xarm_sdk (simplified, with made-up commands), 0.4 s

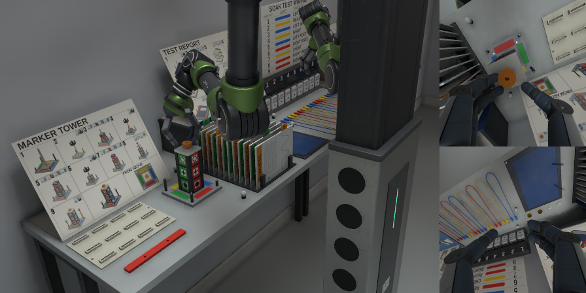R 336 -513 262, 29 -11 -95, 34 94 0, 50, tips 0 -34 145, 12 33 147, -12 33 147. L 446 84 168, 0 0 -100, 50 87 0, 32, tips 0 23 146, 12 -30 148, -12 -22 147. Base. Camera -462 914 715, 61 -67 -43, -76 -65 -6
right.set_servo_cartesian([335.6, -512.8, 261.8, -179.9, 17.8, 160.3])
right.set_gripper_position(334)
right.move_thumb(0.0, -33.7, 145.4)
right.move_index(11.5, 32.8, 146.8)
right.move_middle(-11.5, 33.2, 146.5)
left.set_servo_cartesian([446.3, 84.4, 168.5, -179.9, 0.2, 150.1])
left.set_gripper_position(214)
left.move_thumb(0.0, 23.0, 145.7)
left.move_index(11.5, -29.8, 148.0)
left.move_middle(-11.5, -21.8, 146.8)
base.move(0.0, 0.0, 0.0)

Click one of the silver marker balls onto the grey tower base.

right.set_servo_cartesian([335.0, -511.6, 262.6, -179.8, 17.9, 160.3])
right.move_index(11.5, 32.9, 146.7)
right.move_middle(-11.5, 32.4, 146.5)
left.set_servo_cartesian([408.2, 88.9, 167.3, -180.0, 0.0, 150.1])
left.set_gripper_position(173)
left.move_thumb(0.0, 22.2, 144.9)
left.move_index(11.5, -18.3, 145.9)
left.move_middle(-11.5, -21.2, 146.0)
base.move(0.2, -0.1, 0.0)
